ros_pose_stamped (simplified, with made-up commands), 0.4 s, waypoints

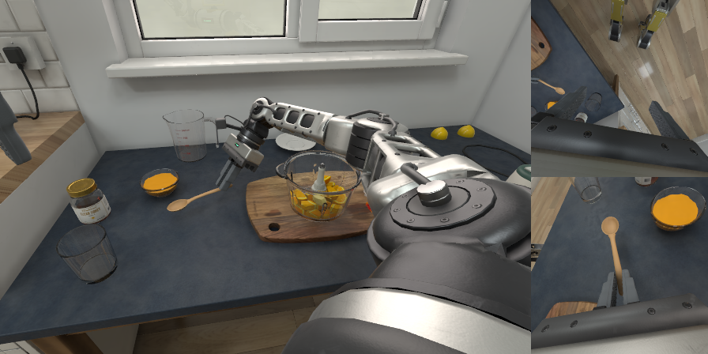R 490 -437 67, 22 59 -77, 92 -38 -3, 11. L 340 -38 372, 0 0 -100, 0 100 0, 110. Camera 91 -71 460, 48 -66 -57, -81 -59 0
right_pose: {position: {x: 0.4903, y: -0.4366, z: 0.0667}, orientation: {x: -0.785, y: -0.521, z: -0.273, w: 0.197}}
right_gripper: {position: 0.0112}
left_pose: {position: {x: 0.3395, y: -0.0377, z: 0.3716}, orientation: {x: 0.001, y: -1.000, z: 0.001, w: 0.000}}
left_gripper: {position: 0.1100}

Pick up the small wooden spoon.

right_pose: {position: {x: 0.4958, y: -0.4346, z: 0.1140}, orientation: {x: -0.887, y: -0.386, z: -0.218, w: 0.134}}
right_gripper: {position: 0.0000}
left_pose: {position: {x: 0.3396, y: -0.0379, z: 0.3715}, orientation: {x: 0.001, y: -1.000, z: 0.001, w: 0.000}}
